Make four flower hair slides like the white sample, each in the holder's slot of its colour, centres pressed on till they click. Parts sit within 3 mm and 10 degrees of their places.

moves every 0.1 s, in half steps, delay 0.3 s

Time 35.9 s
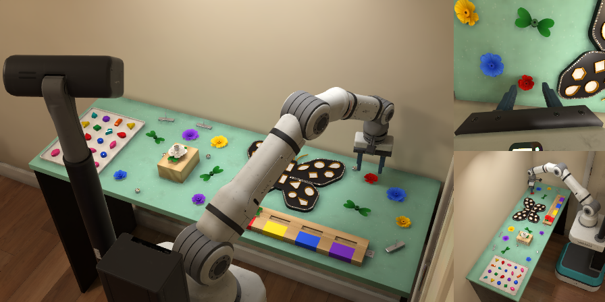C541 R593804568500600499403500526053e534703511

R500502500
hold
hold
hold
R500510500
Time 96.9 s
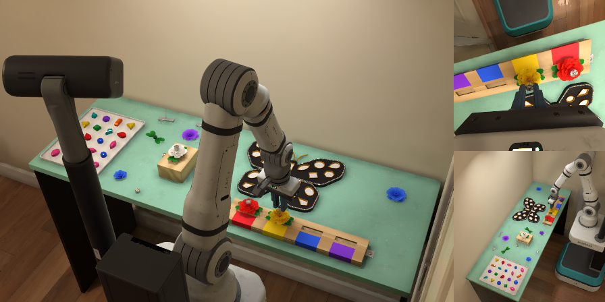C541 R520797525505600507419500559015e491659480

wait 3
R500502500
R500504500
R500506502
hold
R500502500
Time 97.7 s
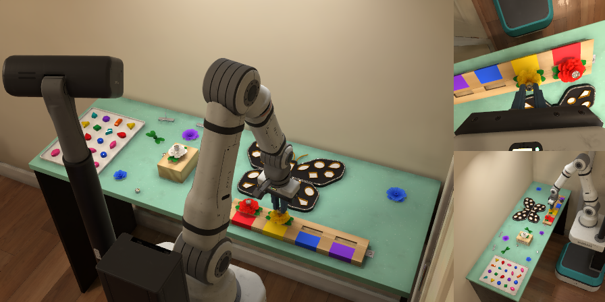C541 R520799525505600507419500559015e492660482

R500502498
R500504498
R500506500
R500508500
R500510500
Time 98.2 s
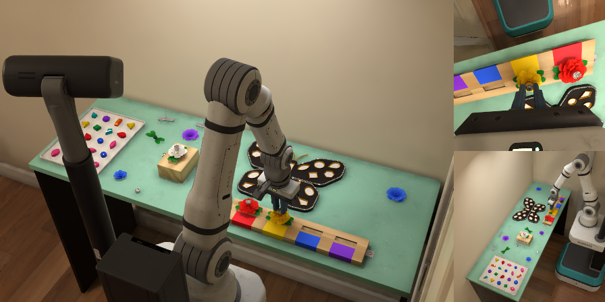C541 R520800525505600507419500559015e493660483

R500510500
R500512500
R500516500
R500518500
R500518500
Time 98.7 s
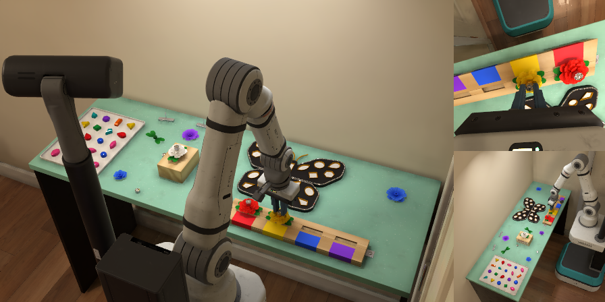C541 R520801525505600507419500559015e493661484

R500500500
hold
hold
hold
hold
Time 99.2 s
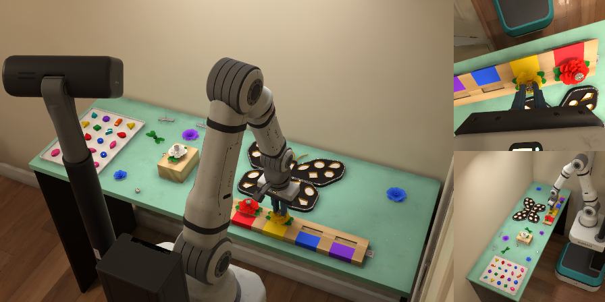C541 R520801525505600507419500559015e494661485

hold
R500500500500500500510
R500500500500500500508
hold
hold
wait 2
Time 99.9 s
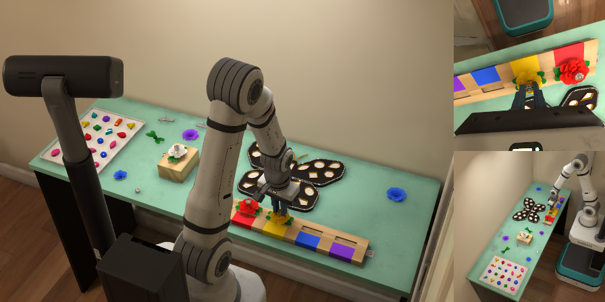C541 R520801525505600507419500559019e494661485

hold
hold
R500484502
R495466509
R478460539502496498500
R462466573502492498494
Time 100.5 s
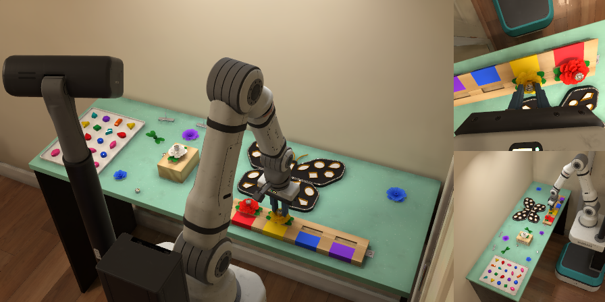C541 R520801525505600507419500559023e494661485

R452480596504490498500
R448492600506488497500
R445500603506486497500
R445504603506484497500
R445504603508484497500
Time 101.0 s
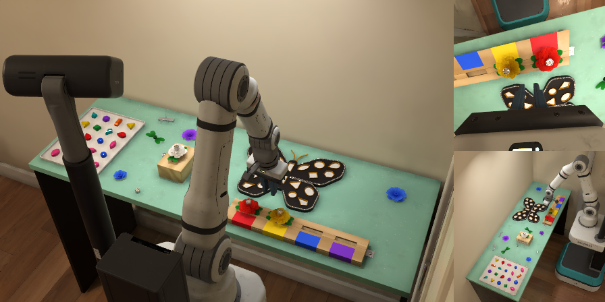C541 R512793541507599510416500554017e487659484

R447504602508486497500
R447504602508484497500
R447504604508484497500
R447502602510484499500
R445504603510484499500
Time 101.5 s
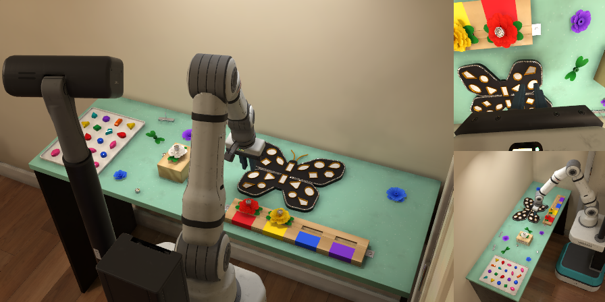C541 R499794564508599515410501544017e482665498

R445504603508484497500
R447504602508484497500
R447504602508484499500
R447504602508486499500
R447502604508486499500
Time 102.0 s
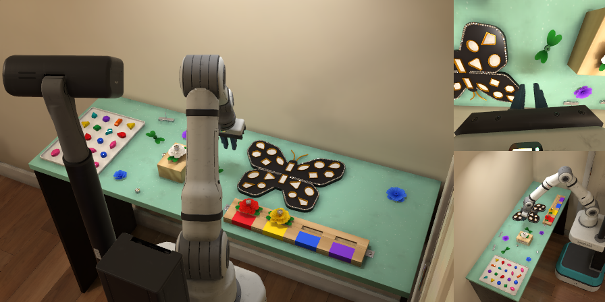C541 R483795594508597523404501529017e475673512

R447502602508484499500
R449504602508486499500
R448508600508488499500
R454512592506492499500
R462518579504494500500
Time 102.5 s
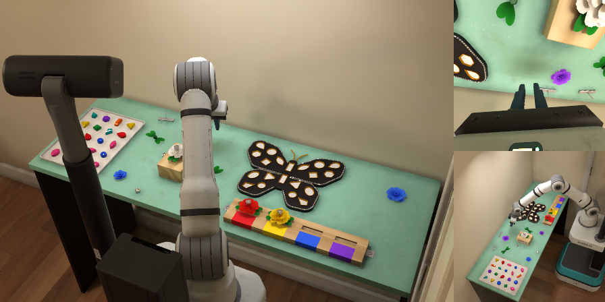C541 R468795621505595530401500516017e469686525

R478522555504496500500
R489524531
R498516514
R501512506
hold
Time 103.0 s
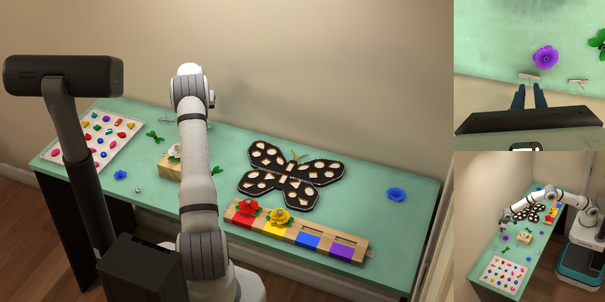C541 R458800641504594533400501510017e464703537

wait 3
R500500500
hold
hold
R502510502
R505520506
R505526508
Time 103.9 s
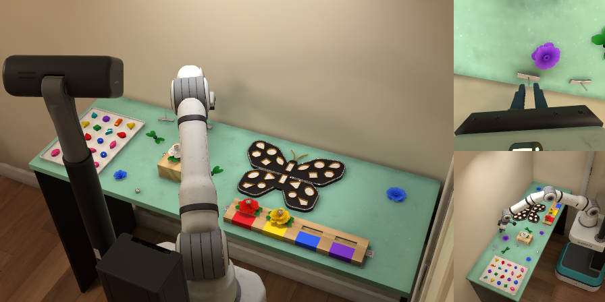C541 R458802642504594534400500510017e464706539

R503524508
R501518506
R501510506
hold
hold
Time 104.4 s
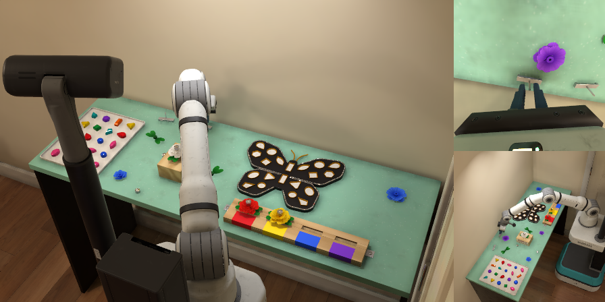C541 R459807643504594534400500510017e464710541

R500500498500500500483
hold
hold
hold
hold
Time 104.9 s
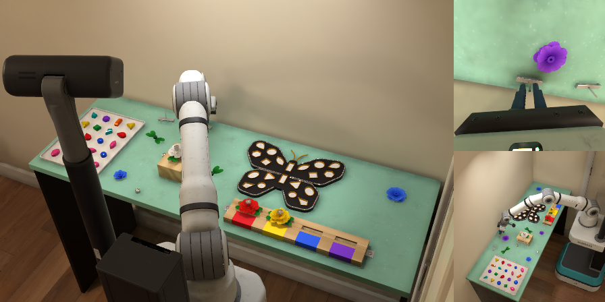C541 R459808644504594534400500510010e464711542

hold
R504482496
R509466487
R528456457
R544462427
R558470407
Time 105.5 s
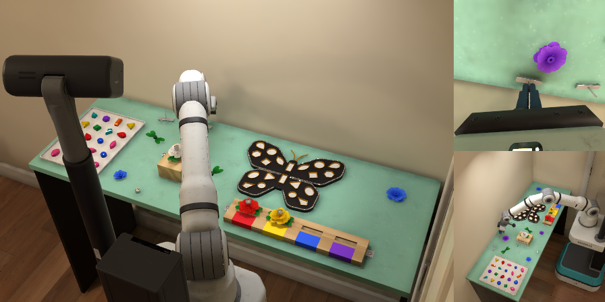C541 R459808644504594534400500510003e464710541

R560482403
R562490401
R560492401
R562490401
R562492403
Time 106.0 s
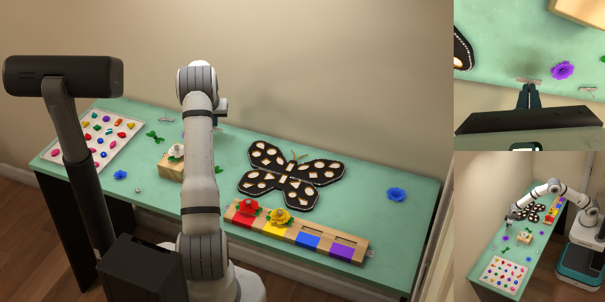C541 R471799626504594535400500510003e470691530

R562492403
R560492401
R560490401
R562490403
R562492403
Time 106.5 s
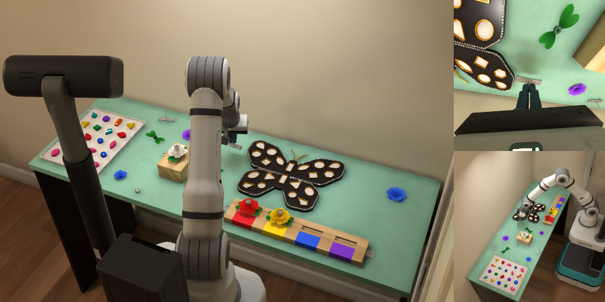C541 R488797600504594535400500510003e478676515

R562494401
R562492401
R564492401498502500500
R562492401
R562494401
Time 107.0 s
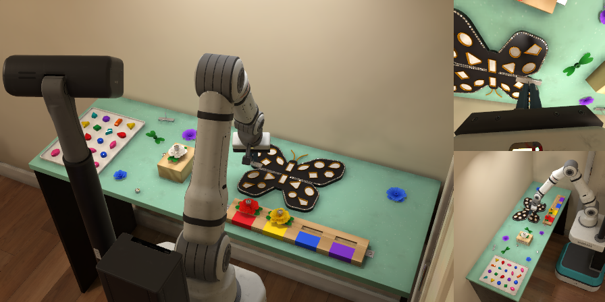C541 R504795574503594535400500510003e486666500

R562494401
R562494401
R562494401
R562494401
R562498401496500500500
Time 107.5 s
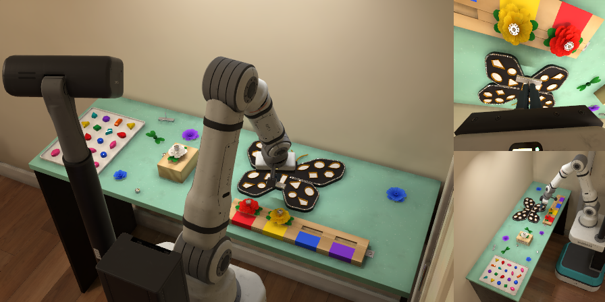C541 R520793549503594535401500511003e492660484

R560506403
R551524416
R539540433
R524546461
R510540485
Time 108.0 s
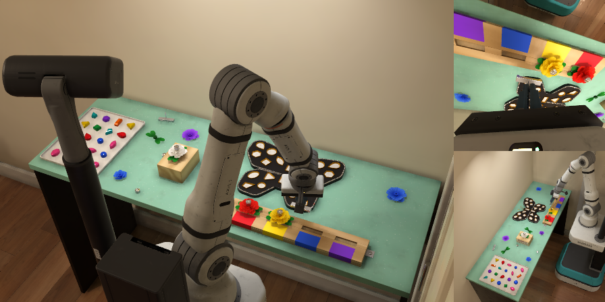C541 R537792523503594534401499510003e497658472

R502526496
R500516500
R500506500
hold
hold
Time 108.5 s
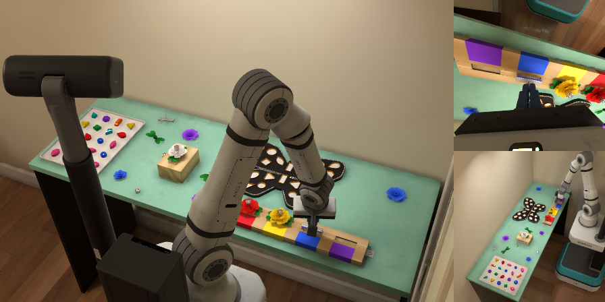C541 R543801514503594534401500511003e507662473

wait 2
R500500502
R500500504
R500502504
R500502504
R500502504
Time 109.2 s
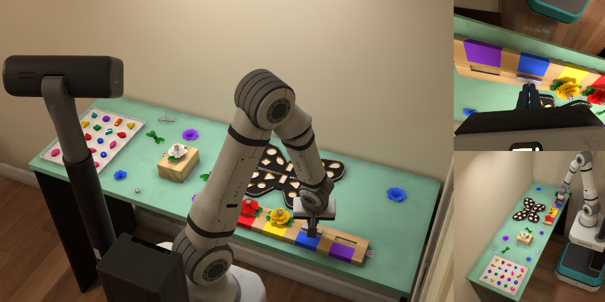C541 R543802514504594534401500511003e508662474

R500504502
R500506500
R500506500
R500508500
R500510500
